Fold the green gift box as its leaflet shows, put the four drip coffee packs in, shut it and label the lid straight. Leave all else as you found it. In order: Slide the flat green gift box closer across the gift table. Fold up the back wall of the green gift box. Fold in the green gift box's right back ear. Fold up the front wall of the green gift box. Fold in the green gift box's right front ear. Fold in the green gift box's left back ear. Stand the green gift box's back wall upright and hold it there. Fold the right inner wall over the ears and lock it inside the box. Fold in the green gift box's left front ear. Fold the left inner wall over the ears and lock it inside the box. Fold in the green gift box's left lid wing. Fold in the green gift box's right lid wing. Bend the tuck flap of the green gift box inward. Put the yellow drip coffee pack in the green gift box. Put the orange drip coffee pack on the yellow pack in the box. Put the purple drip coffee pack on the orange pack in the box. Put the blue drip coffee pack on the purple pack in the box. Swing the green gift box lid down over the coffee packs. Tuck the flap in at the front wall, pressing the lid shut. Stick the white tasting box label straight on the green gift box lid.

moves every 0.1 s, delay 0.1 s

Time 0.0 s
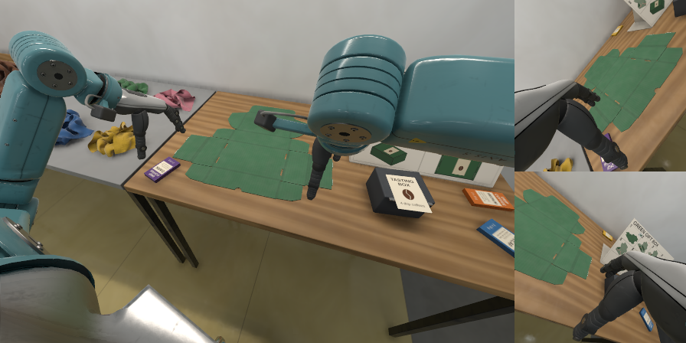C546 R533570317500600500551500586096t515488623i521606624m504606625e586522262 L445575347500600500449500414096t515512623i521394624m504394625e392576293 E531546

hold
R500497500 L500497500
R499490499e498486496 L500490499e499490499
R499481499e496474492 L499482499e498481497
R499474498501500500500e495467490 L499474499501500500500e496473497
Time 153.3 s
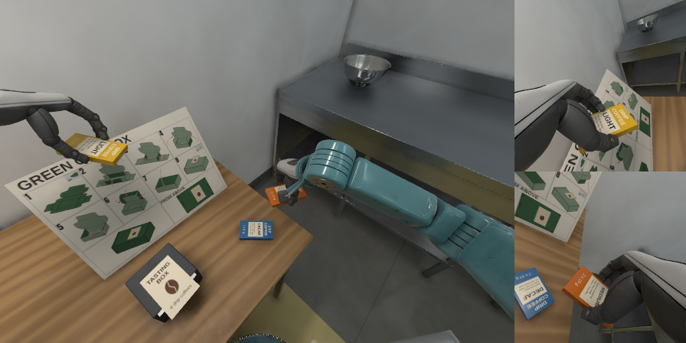C547 R521611335500600500468500595053t515512624i521580626m504580625e596585289 L426569327526596502495504400050t516486624i521424625m504419626e387575257 E492547

L553542491500499503500
L553541490500499503500
L552540489500499500500
L552540486500499496500
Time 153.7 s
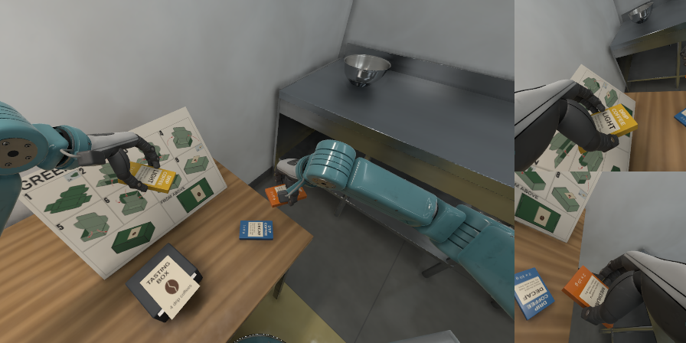C547 R521611335500600500468500595053t515512624i521580626m504580625e596585289 L445584324522598503496504400050t516486624i521424625m504419626e393583257 E492547

L550540482501500491500
L548539478501500487500
L547539475502500484500
L544536476502500483500
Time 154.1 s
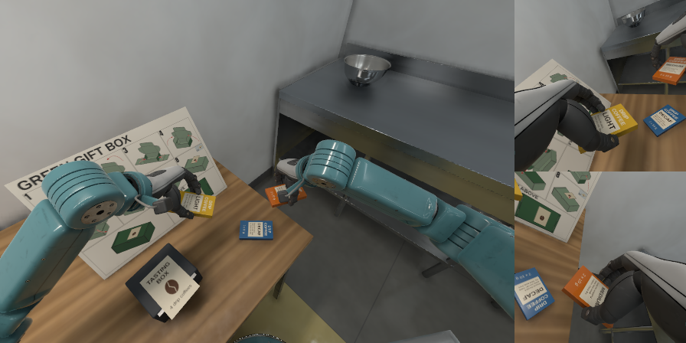C547 R521611335500600500468500595053t515512624i521580626m504580625e596585289 L467601317532595504497505400050t516486624i521424625m504419626e403596251 E492547

L528523484501501488500
L511509494
hold
hold
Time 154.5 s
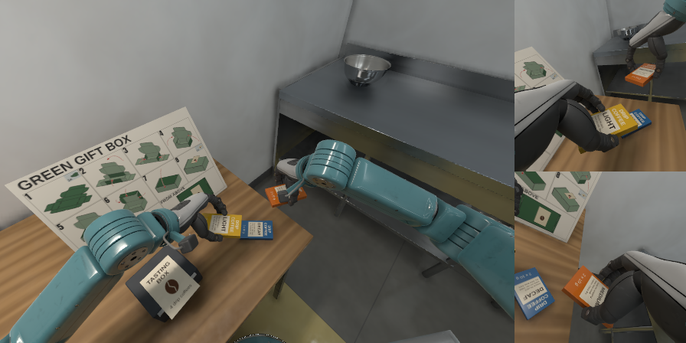C547 R521611335500600500468500595053t515512624i521580626m504580625e596585289 L480610310547588505498507400050t516486624i521424625m504419626e408604239 E492547

hold
hold
B499499500
B493498500
B482496500
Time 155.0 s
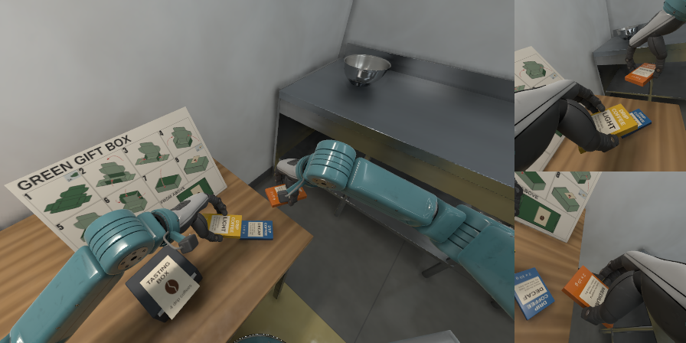C547 R521611335500600500468500595053t515512624i521580626m504580625e596585289 L480610310547588505498507400050t516486624i521424625m504419626e408604239 E492547

B469494500
B458492499
R501499498501500500500 B449490499
B443488499
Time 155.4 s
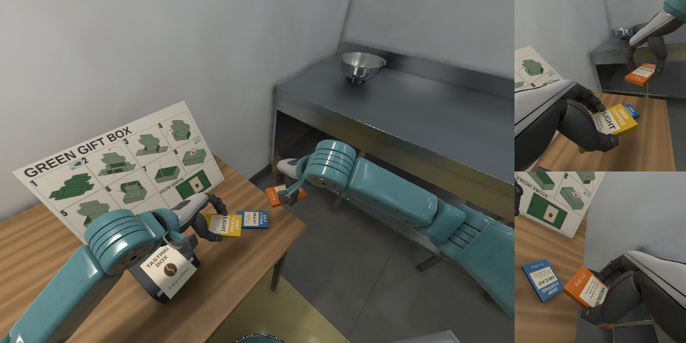C547 R521611335500600500468501595053t515512624i521580626m504580625e596585289 L480610310547588505498507400050t516486624i521424625m504419626e408604239 E492547

B439487500
B438487500
B440488499
B444489499
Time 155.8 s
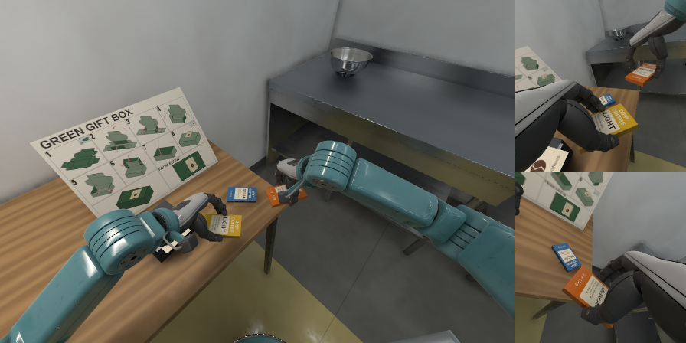C547 R521611335500600500468500595053t515512624i521580626m504580625e597585286 L480610310547588505498507400050t516486624i521424625m504419626e409604237 E492547

B452490500
B461492500
B473494500
B485497500
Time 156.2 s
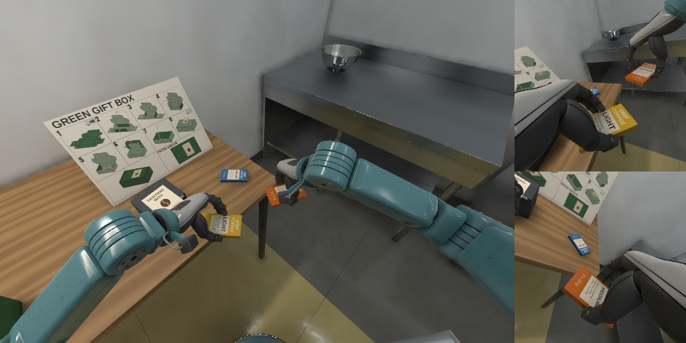C547 R521611335500600501468500595053t515512624i521580626m504580625e596585288 L479610310547588505498507400050t516486624i521424625m504419626e408604239 E492547

B496500502
B500506509
B501513521
B499520533
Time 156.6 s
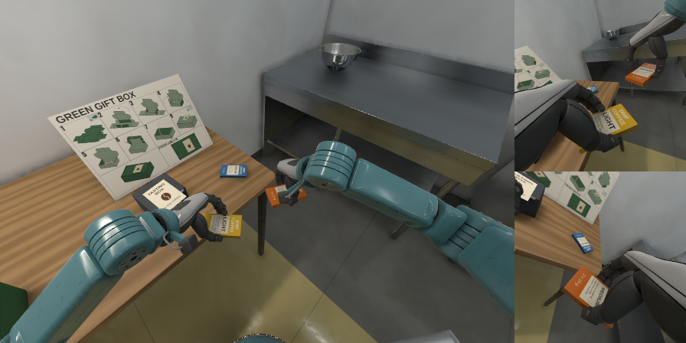C547 R521611334500600500468500595053t515512624i521580626m504580625e593585289 L479610310547588505498507400050t516486624i521424625m504419626e406604238 E492547

Rt499511499i500493499 B498526544
R499499500 B497532553
B496537562
B496540568
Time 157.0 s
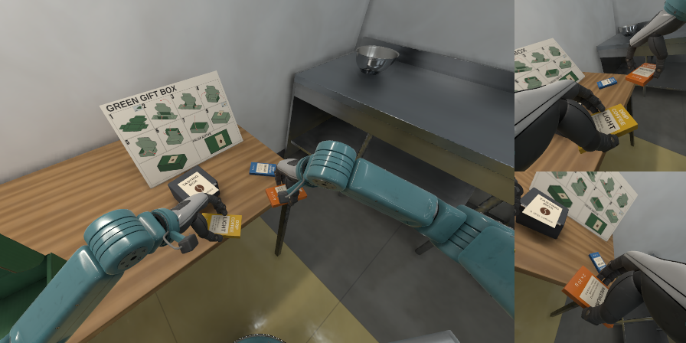C547 R521611335500600500468500595053t514512624i521580625m504580625e591585291 L479610310547588505498507400050t516486624i521424625m504419626e405604236 E492547

B496543573
B496545576
B495546577
B495545577
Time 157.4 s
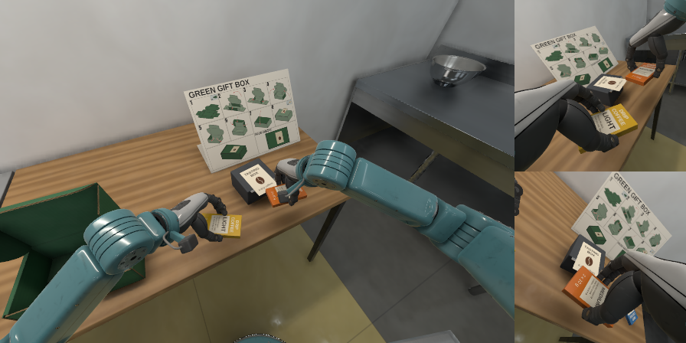C547 R521611335500600500468500595053t514512624i521580625m504580625e595585289 L479610310547588505498507400050t516486624i521424625m504419626e408604239 E492547

B496543574
B496541569
B497537563
B497533556
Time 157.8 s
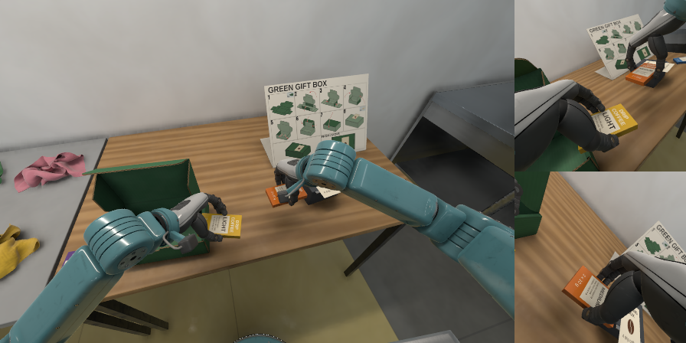C547 R521611335500600500468500595053t514512624i521580625m504580625e592585291 L480610310547588505498507400050t516486624i521424625m504419626e406604237 E492547

B498527547
B499521536
R501500500500500501500 B499514525
B500508513
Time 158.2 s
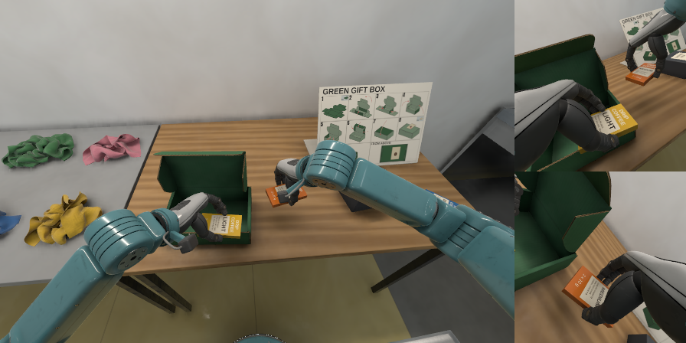C547 R522611335501600500468500595053t514512624i521580625m504580625e596585289 L480610310547588505498507400050t516486624i521424625m504419626e408604240 E492547

Rt501511499m500496500
hold
hold
hold
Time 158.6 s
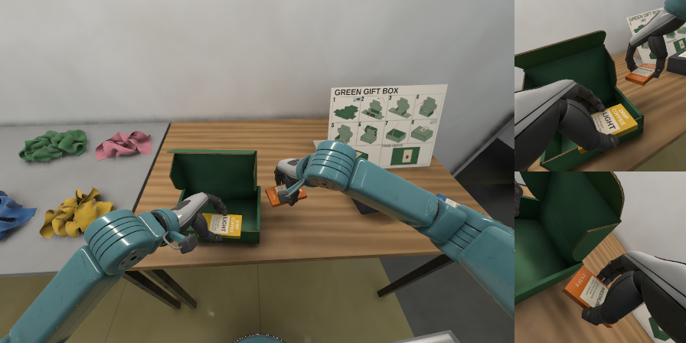C547 R521611335500600500468500595053t515512624i521580625m504580626e596585289 L480610310547588505498507400050t516486624i521424625m504419626e408604239 E492547

hold
Lt498489498i500502500m501508498
hold
hold
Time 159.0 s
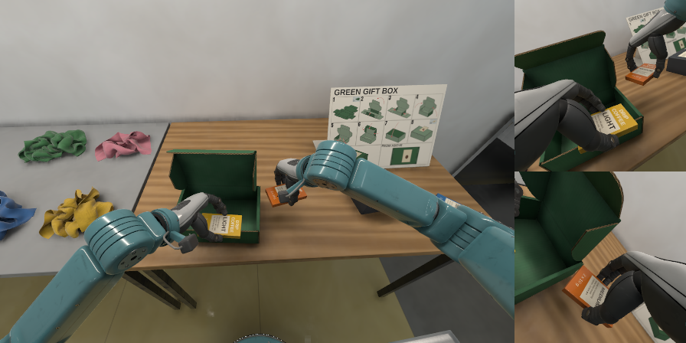C547 R521611335500600500468500595053t515512624i521580625m504580626e596585289 L480610310547588505498507400049t515486624i521424625m504419625e408604239 E492547

L475505503500509500500
L452510508500516500500
L450511519500516500500t501489499
L469511529500512500500
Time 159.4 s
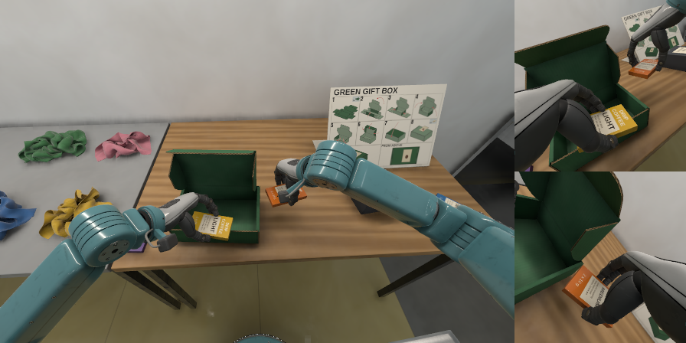C547 R521611335500600500468500595053t515512624i521580625m504580626e596585289 L468613312547588498484507402049t514486624i521424625m504418625e394595237 E492547

L499511534500503500500
L522512534500496500500
L529521528500493500500
Rt502511499 L523533522501493500500
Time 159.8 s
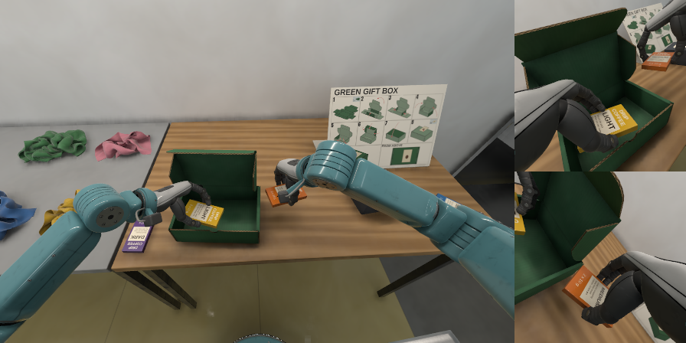C547 R521611335500600500468500595053t515512624i521580625m504580626e596585289 L468618326547588496480506402049t515486624i521424625m504418625e402598247 E492547

L513545513501494500500
L505548506
L501539502500498500500
L500525500
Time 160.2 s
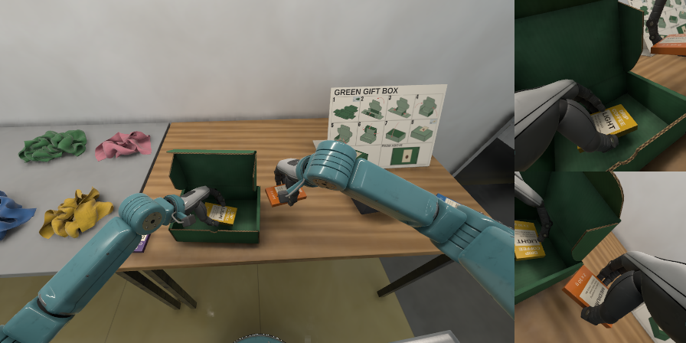C547 R521611335500600500468500595053t516512624i521580625m504580626e596585289 L473634331548588500486507401049t515486624i521424625m504418625e408602246 E492547

L500512499
hold
L500502499
L500502500500500501500
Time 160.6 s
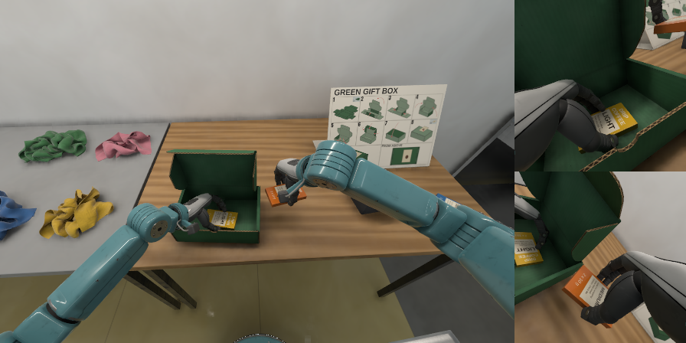C547 R521611335500600500468500595053t516512624i521580625m504580626e596585289 L473640331548588500487507401050t515486624i521424625m504418625e410603244 E492547

hold
hold
R500503490500501500500 Lt501494500i500501500m500504499
R498507480500502500500 Lt500499500i500500501m500501500
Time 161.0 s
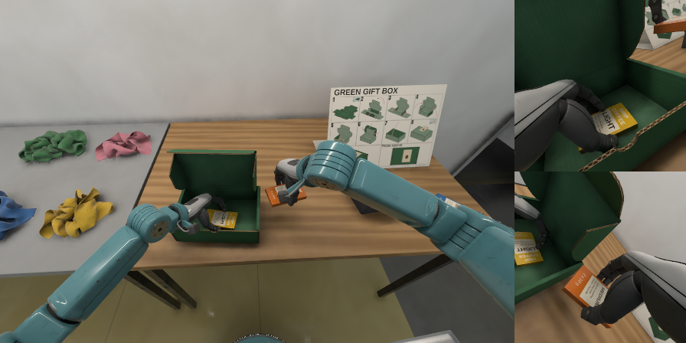C547 R521611335500600500468500595053t516512624i521580625m504580626e596585289 L473640331548588501487508401050t515486624i521424625m504419625e410603244 E492547

R491507477500502500500 Lt500501500i500499500m500499500
R483505480500502500500 L500502499t500501500i500498500m500498500
R477503483 Lt500502500i500497500m500498500
R476503484499501500500t499511499 L501498499499500501500t500503500i500496500m500497500
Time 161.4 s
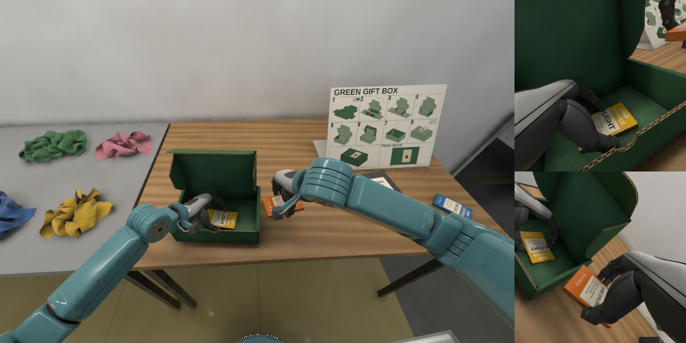C547 R517613325500600500471499596053t516512624i521580625m504580626e591590287 L473640331548588501487508401053t515488624i521424625m504416626e410603244 E492547

R476501485499501500500 L502478498499501508500t500508500i499486500m500492500
R477501485500501500500 L501455496500502515500t500512500i499479500m500488500
R477500484500501500500 L495444490500503520500t500512500i500484500m500489500
R476500484500501500500 L485448481500504522500i500493500m500495500
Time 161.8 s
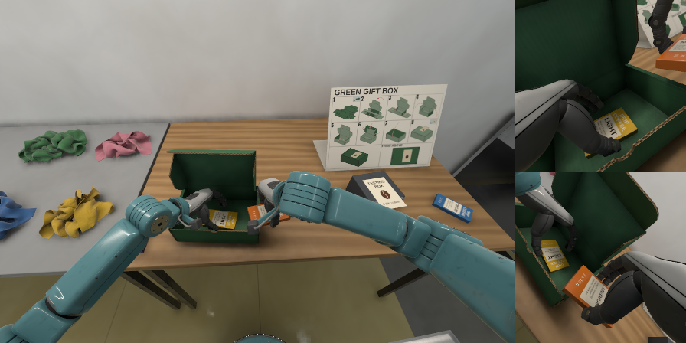C547 R507614319500600500472500596053t515512624i521580625m504580626e581593288 L473628330535594500485506401076t515498624i521407625m504406626e408600250 E492547

R475500487500501500500 L470464470501507522500t500503500
R474501490500501500500e472502504 L455481462501510520500
R473502495500502500500e473501505 L442491466501512515500
R474503499500502500500 L435494476500513509500
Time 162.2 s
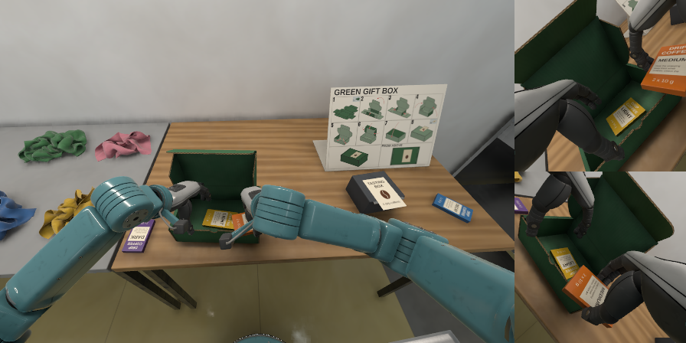C547 R496614314500600500474500596053t515512624i521580625m504580626e569595290 L458616317506600500473502404085t515503624i521403625m504403626e394591246 E492547

R476504505500503500500 L431497489499516505500
R478504510500503500500 L434499497499520502500
R480503514500504500500 L450502503500525500500
R482503515500504500500 L469506505500529499500
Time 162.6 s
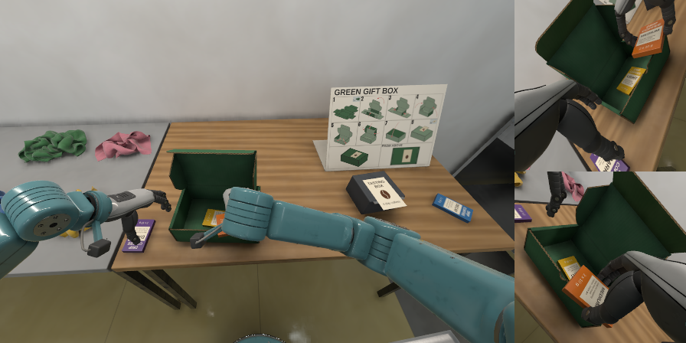C547 R488616316500600500477500597053t515512624i521580625m504580626e561595291 L433614313499600499454499411084t515503624i521403625m504403626e379578235 E492547

R484503516500504500500 L481509506500532500500
R485503516500503500500 L485510506500534500500
R484503516501503501500 L486509506500534500500
R484505516501504501500 L487509506500534500500
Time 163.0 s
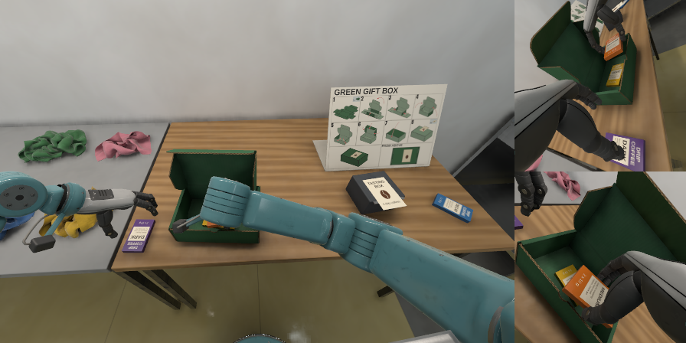C547 R480617323500600499483501599053t515512624i521580625m504580626e552593292 L422618315500600500417500445084t515503624i521403625m504403626e378574239 E492547

R487509515500504500500 L486510505500534500500
R489513513500503500500 L486513505500532500500
R492517510500503500500 L489524504501526501500
R495520507 L493534503501518501500
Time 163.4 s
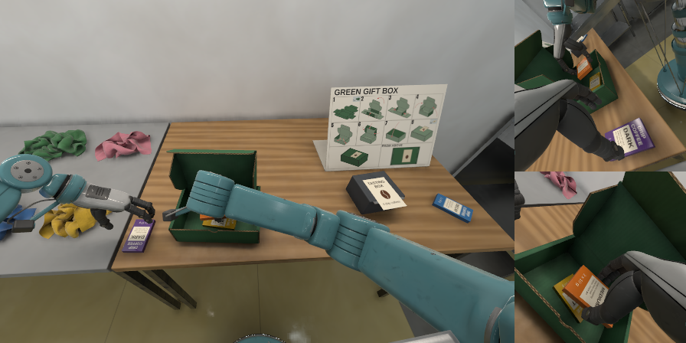C547 R475620328500600499488501599053t515512624i521580625m504580626e548592292 L417622317501600499402501483084t515503624i521403625m504403626e382576247 E492547

R497522504501502501500e500503497 L496526501500509501500
R499522502 L498511501
R501521502500501500500t501511499 L500501500
R501519502500501500500 L500500500500500500500
